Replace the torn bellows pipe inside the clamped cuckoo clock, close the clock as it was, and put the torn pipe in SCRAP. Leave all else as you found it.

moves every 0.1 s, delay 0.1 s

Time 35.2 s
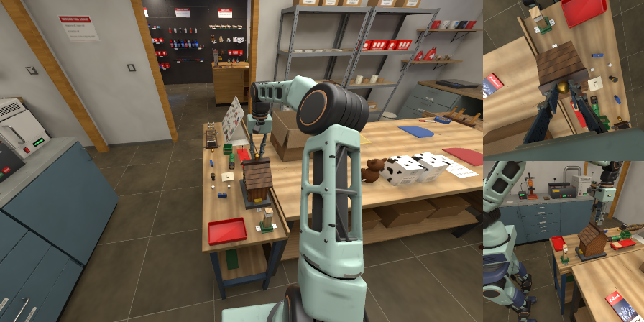C539 R519617408500600500401500486026e542533324

R502496500
R502496500
hold
hold
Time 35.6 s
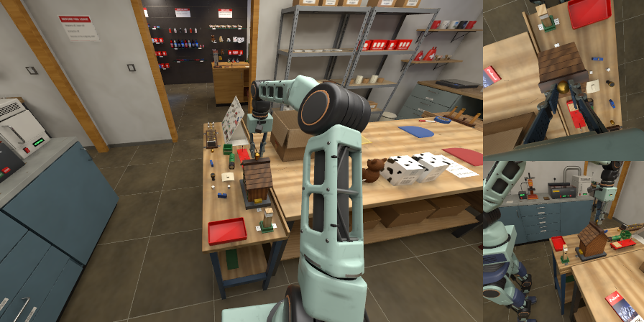C539 R519616408499600500401499484026e542533324

hold
R501489499500502499500
R498481498500503499500
R482484491500506500500
R464495485500509500500
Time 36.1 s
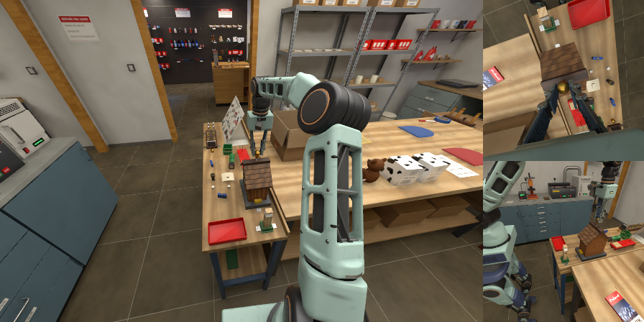C539 R516610407500600500401500489026e540531322

R455506482500510500500
R455513481500510500500
R456518481499510500500
R457521482500510501500
